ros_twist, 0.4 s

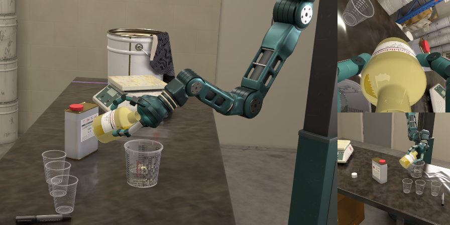R 262 568 174, 83 31 -46, 52 -73 44, 76, tips 0 -46 152, 39 23 152, -41 24 152. Camera -942 1549 648, 69 -67 -27, -69 -72 5

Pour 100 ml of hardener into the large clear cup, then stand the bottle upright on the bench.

twist: {linear: {x: -0.002, y: -0.003, z: 0.004}, angular: {x: -0.08, y: 0.19, z: 0.00}}
gripper: {position: 0.061}
thumb: {thumb_x: 0.000, thumb_y: 0.000, thumb_z: 0.000}
index: {index_x: 0.000, index_y: 0.000, index_z: 0.000}
middle: {middle_x: 0.000, middle_y: 0.000, middle_z: 0.000}
